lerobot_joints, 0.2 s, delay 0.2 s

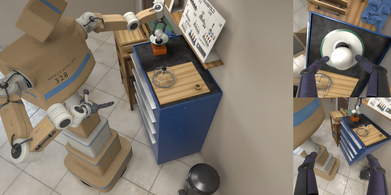R joints 74 35 -48 109 -82 27 148, 316 -72 340, -24 73 -64, 94 34 4, 126, tips 0 -74 146, 0 74 147. L joints 42 54 27 37 52 -107 136, 238 758 171, 0 0 -100, 43 90 0, 68, tips 0 43 146, 0 -42 146. Torso joints 729. Base. Camera 862 -518 1227, -31 52 -79, 88 48 -3
{"right_j1.pos": 73.8, "right_j2.pos": 35.5, "right_j3.pos": -47.6, "right_j4.pos": 109.1, "right_j5.pos": -82.5, "right_j6.pos": 27.0, "right_j7.pos": 148.2, "right_grip.pos": 100, "right_thumb_x.pos": 0.0, "right_thumb_y.pos": -74.4, "right_thumb_z.pos": 146.1, "right_index_x.pos": 0.0, "right_index_y.pos": 73.6, "right_index_z.pos": 146.7, "left_j1.pos": 42.1, "left_j2.pos": 53.9, "left_j3.pos": 27.4, "left_j4.pos": 37.3, "left_j5.pos": 51.8, "left_j6.pos": -106.6, "left_j7.pos": 136.2, "left_grip.pos": 54, "left_thumb_x.pos": 0.0, "left_thumb_y.pos": 42.6, "left_thumb_z.pos": 146.0, "left_index_x.pos": 0.0, "left_index_y.pos": -41.8, "left_index_z.pos": 146.4, "t1.pos": 729.0, "forward.pos": 0.0, "left.pos": 0.0, "turn_left.pos": 0.0}

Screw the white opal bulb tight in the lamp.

{"right_j1.pos": 73.8, "right_j2.pos": 35.5, "right_j3.pos": -47.5, "right_j4.pos": 109.1, "right_j5.pos": -82.5, "right_j6.pos": 27.0, "right_j7.pos": 148.3, "right_grip.pos": 100, "right_thumb_x.pos": 0.0, "right_thumb_y.pos": -74.4, "right_thumb_z.pos": 146.1, "right_index_x.pos": 0.0, "right_index_y.pos": 73.6, "right_index_z.pos": 146.8, "left_j1.pos": 43.7, "left_j2.pos": 54.2, "left_j3.pos": 26.2, "left_j4.pos": 35.4, "left_j5.pos": 53.5, "left_j6.pos": -105.9, "left_j7.pos": 141.9, "left_grip.pos": 49, "left_thumb_x.pos": 0.0, "left_thumb_y.pos": 39.6, "left_thumb_z.pos": 146.0, "left_index_x.pos": 0.0, "left_index_y.pos": -38.8, "left_index_z.pos": 146.4, "t1.pos": 728.7, "forward.pos": -0.2, "left.pos": 0.2, "turn_left.pos": 0.0}
